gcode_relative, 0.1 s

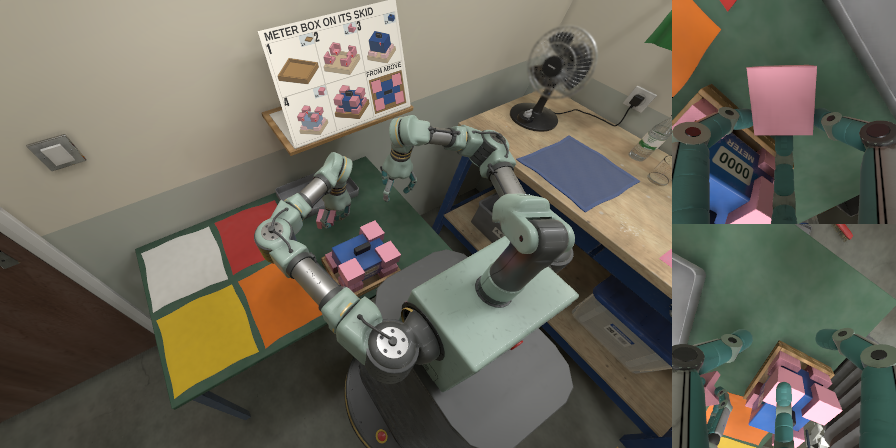R 487 -137 200, 0 0 -100, -100 1 0, 70, tips 0 -43 146, 38 21 146, -37 21 147. L 535 56 115, 1 0 -100, 98 -21 1, 36, tips 0 38 146, 33 -20 146, -2 -1 145. Base. Camera -45 387 993, 51 -29 -81, -50 -87 0

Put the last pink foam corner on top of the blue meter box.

T1 G91 G1 X0.0 Y0.0 Z0.0 A0.0 B0.0 C0.0 S69.7
T2 G91 G1 X-2.1 Y3.3 Z1.9 A0.0 B0.2 C3.1 S21.5
